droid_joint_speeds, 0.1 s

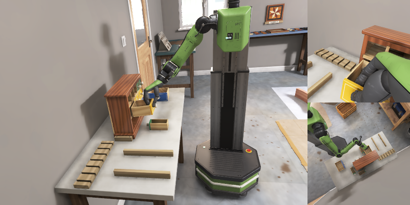R joints 5 38 112 -84 88, 517 -418 186, 43 3 -90, 30 -95 11, 1, tips 17 38 124, 20 56 126, 3 53 125, -13 50 121. Torso joints 762. Base. Camera 1457 -80 663, -86 -29 -42, -27 96 -11

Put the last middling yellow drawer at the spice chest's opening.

[-0.03, 0.06, -0.02, 0.07, 0.03, 1.00, 0.000, 0.000, 0.000, 0.000, 0.000, 0.000, 0.000, 0.000, 0.000, 0.000, 0.000, 0.000, 0.000, 0.000, 0.000, 0.00]
